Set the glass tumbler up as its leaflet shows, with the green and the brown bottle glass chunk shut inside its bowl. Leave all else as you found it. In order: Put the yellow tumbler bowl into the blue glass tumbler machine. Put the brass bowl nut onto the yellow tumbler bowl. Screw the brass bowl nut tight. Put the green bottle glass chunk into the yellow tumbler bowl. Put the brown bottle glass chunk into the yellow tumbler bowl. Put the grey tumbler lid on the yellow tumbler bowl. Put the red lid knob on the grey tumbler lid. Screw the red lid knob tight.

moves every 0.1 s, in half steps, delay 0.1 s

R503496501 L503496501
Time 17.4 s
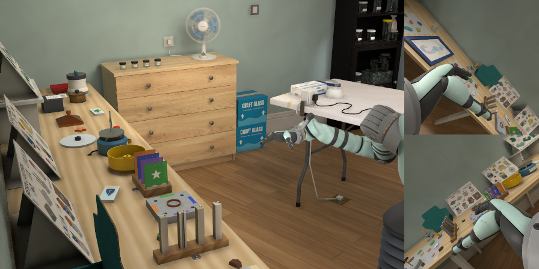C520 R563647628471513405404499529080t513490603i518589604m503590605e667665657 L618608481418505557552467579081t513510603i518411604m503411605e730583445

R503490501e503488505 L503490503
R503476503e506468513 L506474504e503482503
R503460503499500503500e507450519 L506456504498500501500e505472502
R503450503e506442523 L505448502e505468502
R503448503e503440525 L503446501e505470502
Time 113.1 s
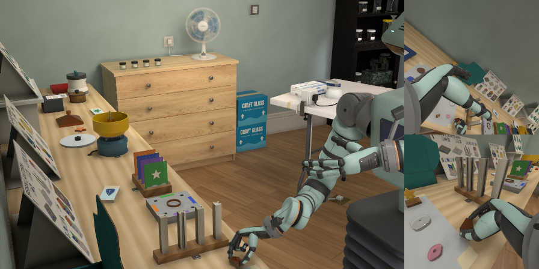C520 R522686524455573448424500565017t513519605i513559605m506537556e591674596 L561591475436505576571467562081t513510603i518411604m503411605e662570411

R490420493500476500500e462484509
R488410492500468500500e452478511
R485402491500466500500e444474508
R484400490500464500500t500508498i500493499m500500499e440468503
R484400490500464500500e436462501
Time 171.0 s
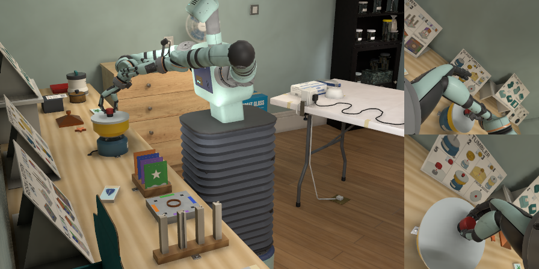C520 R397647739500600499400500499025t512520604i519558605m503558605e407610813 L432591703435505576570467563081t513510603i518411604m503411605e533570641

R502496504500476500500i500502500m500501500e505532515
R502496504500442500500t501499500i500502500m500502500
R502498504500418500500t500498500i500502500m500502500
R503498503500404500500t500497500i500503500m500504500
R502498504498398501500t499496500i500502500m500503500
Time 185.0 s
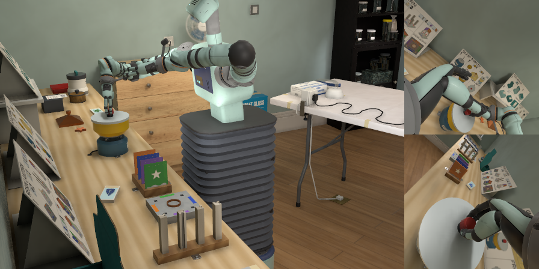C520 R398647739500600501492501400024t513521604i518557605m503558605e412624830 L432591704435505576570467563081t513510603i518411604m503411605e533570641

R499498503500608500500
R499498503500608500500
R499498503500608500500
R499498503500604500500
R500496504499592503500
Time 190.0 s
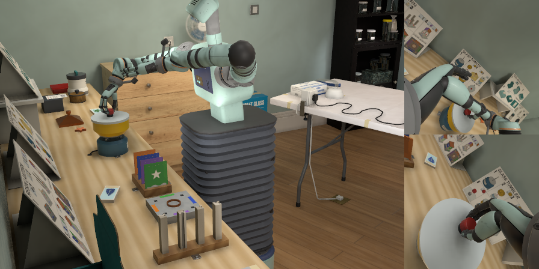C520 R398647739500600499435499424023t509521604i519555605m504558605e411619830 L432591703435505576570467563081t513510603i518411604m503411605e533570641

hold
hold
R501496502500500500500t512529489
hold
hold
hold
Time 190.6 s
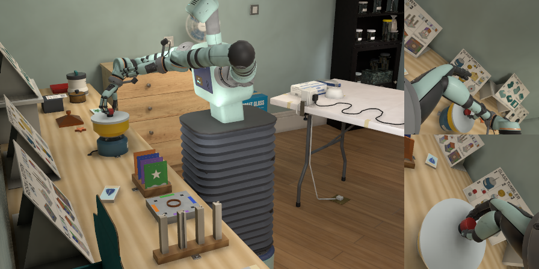C520 R398647739500600499435499424023t510521604i519555605m504558605e411619830 L432591704435505576570467563081t513510603i518411604m503411605e533570641

R500496504501504502500t509522493i498487496m499491497
R498496505503506501500t503508499i499496499m500497499
Rt499499500i500501500m500501500
R498496505500500500500t499499500
R498496505500500500500t500499500i500502500m500502500
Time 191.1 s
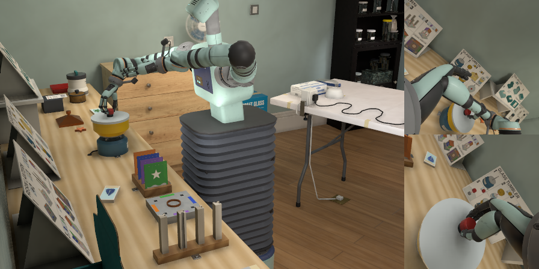C520 R398647739500600500434500425025t511519605i519556605m504559605e410619830 L432591703435505576570467563081t513510603i518411604m503411605e533570641

R500494504500502500500t500498500i500502500m500502500
R502472504t500494500i500505500m500506500
R503448503500498500500t501497500i499503500m500503500
R509438505500492500500t501494500i499508500m500507500
R517440508500484500500t501491500i499511500m500510500
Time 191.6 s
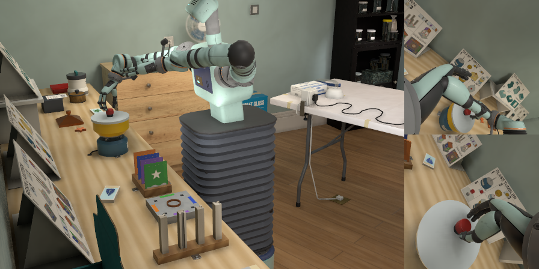C520 R398640740500600500435500424036t511515605i519562605m504564606e409613830 L432591704435505576570467563081t513510603i518411604m503411605e533570641

R526450512500474500500t501486500i499515500m500515500
R529458515500466500500t501486500i499513500m500513500
R533460515500464500500
R534462517500462500500
R534464517499462498500
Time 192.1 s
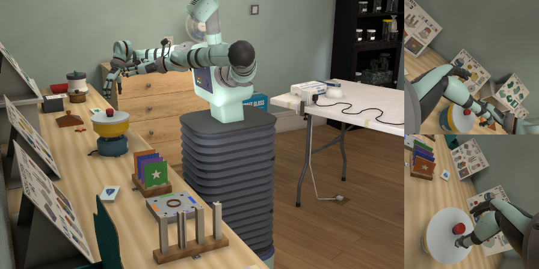C520 R405627743499600500459500409069t512499605i518580606m504580606e410607834 L432591704435505576570467563081t513510603i518411604m503411605e533570641

R536464516499462498500e503496505
R535464515502464499500e500496504
R533466514502466499500e499492503
R526472512500474500500e500494500
R518480510500482500500
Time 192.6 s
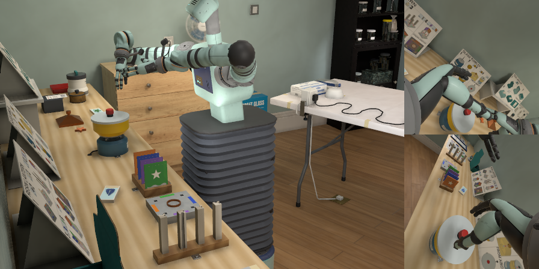C520 R414618747500600500492500400070t512498605i517580606m504581606e410605836 L432591704435505576570467563081t513510603i518411604m503411605e533570641

R511490504499490498500
hold
R501498502
hold
R503496501
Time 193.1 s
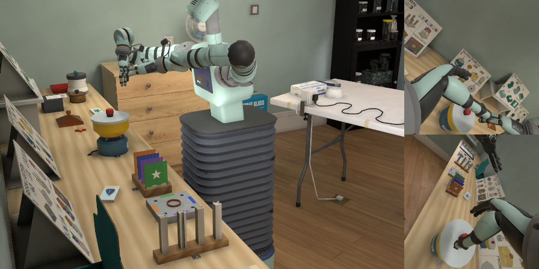C520 R416617748500600499498499400070t512498605i517580606m504581606e410605836 L432591704435505576570467563081t513510603i518411604m503411605e533570641

hold
hold
hold
hold
hold
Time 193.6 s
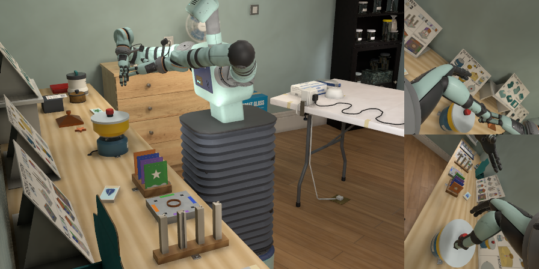C520 R416616748500600499498499400070t512498605i517580606m504581606e410605836 L432591704435505576570467563081t513510603i518411604m503411605e533570641

hold
hold
hold
hold
hold
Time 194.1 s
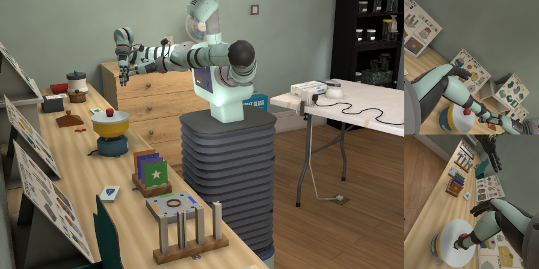C520 R416616748500600499498499400070t512498605i517580606m504581606e410605836 L432591704435505576570467563081t513510603i518411604m503411605e533570641

done
